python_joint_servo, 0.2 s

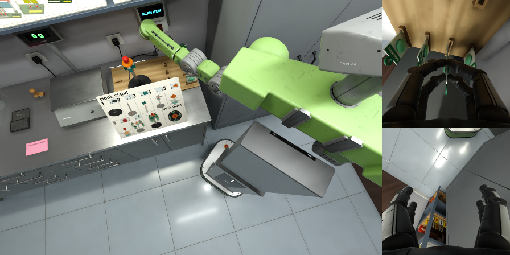R joints 2 8 75 23 130 134 39, 579 -210 142, 0 0 -100, 0 100 0, 126, tips 18 -74 147, 18 74 147, -18 74 147, -18 -74 147. L joints 84 40 32 24 88 -147 -135, 247 702 138, 41 -33 -85, 49 87 -10, 0, tips 18 8 144, 18 -6 144, -18 -6 147, -18 9 146. Torso joints 823. Base. Camera -322 165 1032, 24 20 -95, 58 -81 -2
right.servo_j([0.030, 0.134, 1.312, 0.397, 2.277, 2.337, 0.675])
right.gripper.move(0.126)
right.move_thumb(0.018, -0.074, 0.147)
right.move_index(0.018, 0.074, 0.147)
right.move_middle(-0.018, 0.074, 0.147)
right.move_ring(-0.018, -0.074, 0.147)
left.servo_j([1.466, 0.707, 0.558, 0.420, 1.537, -2.563, -2.362])
left.gripper.move(0.000)
left.move_thumb(0.018, 0.008, 0.144)
left.move_index(0.018, -0.006, 0.144)
left.move_middle(-0.018, -0.006, 0.147)
left.move_ring(-0.018, 0.009, 0.146)
torso.move(0.823)
base.move(0.000, 0.000, 0.000)

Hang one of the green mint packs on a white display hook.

left.servo_j([1.466, 0.663, 0.671, 0.398, 1.445, -2.557, -2.144])
left.gripper.move(0.001)
left.move_thumb(0.018, 0.007, 0.143)
left.move_middle(-0.018, 0.002, 0.142)
left.move_ring(-0.018, 0.000, 0.143)
